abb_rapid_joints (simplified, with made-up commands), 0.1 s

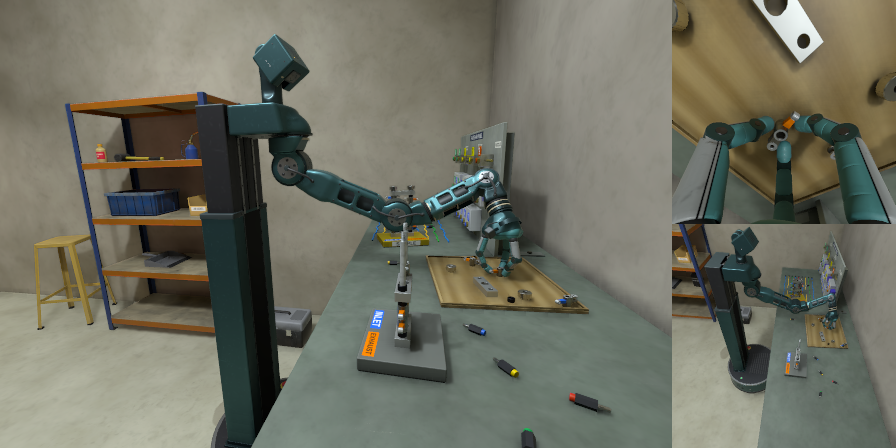R joints -4 59 59 -37 -97 -124, 669 -23 27, 0 0 -100, -45 89 0, 28, tips 0 -22 152, 19 11 152, -19 11 152. Torso joints 543. Base. Camera 412 -929 342, -21 96 -20, 98 21 -3
MoveAbsJ [-4.1,58.5,58.8,-36.6,-97.3,-124.3], v10, fine, tool0;
g_MoveTo 28.2;
Set_thumb [0.0,-22.4,151.8];
Set_index [19.5,11.2,152.1];
Set_middle [-19.4,11.2,151.9];
Set_torso [542.7];
Set_base [0.0,0.0,0.0];

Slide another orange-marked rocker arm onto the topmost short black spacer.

g_MoveTo 20.2;
Set_thumb [0.0,-19.3,152.8];
Set_index [15.2,9.1,152.6];
Set_middle [-16.4,9.2,152.9];
